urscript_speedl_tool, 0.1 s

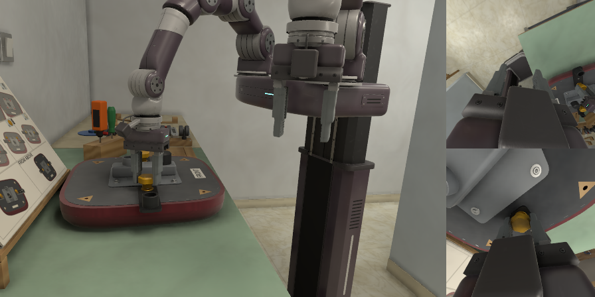R -172 262 762, 0 100 0, 98 0 -18, 39. L 122 83 491, 0 100 0, -93 0 37, 58. Base. Camera 1156, 1 23 97, 100 -4 0

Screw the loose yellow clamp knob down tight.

speedl(in_tool([0.000, 0.000, 0.000, 0.00, 0.00, -0.03]), a=5) # right
rq_move(121) # right
speedl(in_tool([0.000, 0.000, 0.000, 0.00, 0.00, 0.00]), a=5) # left
rq_move(98) # left
set_base([0.000, 0.000, 0.00])
